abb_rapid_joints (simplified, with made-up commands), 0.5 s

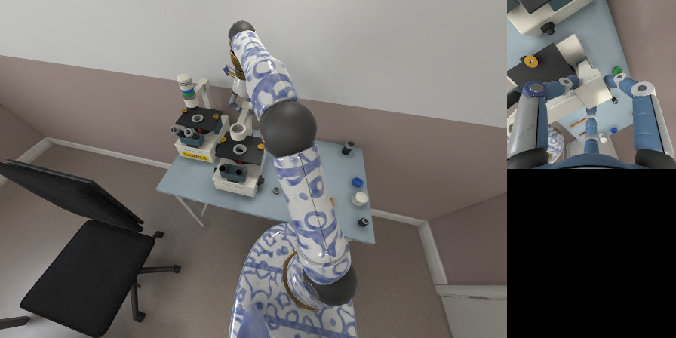R joints -44 37 -23 56 10 77 86, 579 299 297, 21 3 -98, 48 -88 8, 43, tips 0 -30 145, 26 14 146, -26 15 145. Torso joints 464. Base. Camera 9 164 717, 55 11 -83, 19 -98 0
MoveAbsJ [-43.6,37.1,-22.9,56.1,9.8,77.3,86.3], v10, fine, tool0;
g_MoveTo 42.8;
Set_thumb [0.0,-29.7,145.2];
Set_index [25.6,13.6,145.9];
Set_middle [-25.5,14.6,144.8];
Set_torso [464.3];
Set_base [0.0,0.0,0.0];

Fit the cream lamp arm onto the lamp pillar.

MoveAbsJ [-39.9,41.6,-21.2,48.2,12.7,84.7,85.2], v80, fine, tool0;
g_MoveTo 28.0;
Set_thumb [-1.0,-0.9,131.0];
Set_index [10.5,3.8,139.4];
Set_middle [3.4,-15.2,122.0];
Set_base [0.0,0.1,0.0];
